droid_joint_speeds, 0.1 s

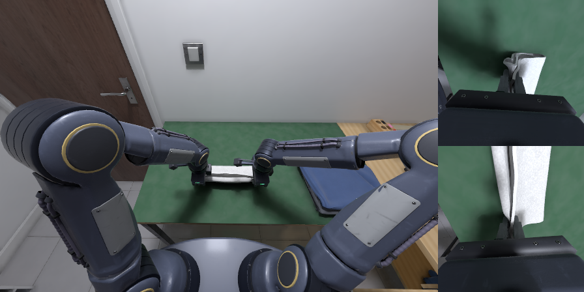R joints 18 27 38 124 -56 48 -30, 389 -153 858, 15 0 -99, 99 -2 15, 9. L joints -44 32 -22 118 -19 34 128, 394 72 857, 15 -1 -99, 99 -2 15, 9. Torso joints 450. Base. Head 0 49. Camera 51 -1 1461, 66 0 -75, 0 -100 0

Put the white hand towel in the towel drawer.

[0.05, -0.22, 0.20, -0.36, 0.43, 0.35, -0.45, 0.96, -0.03, -0.24, 0.01, -0.34, 0.04, 0.51, -0.15, 0.96, 0.001, 0.000, 0.000, 0.00, 0.00, 0.00]
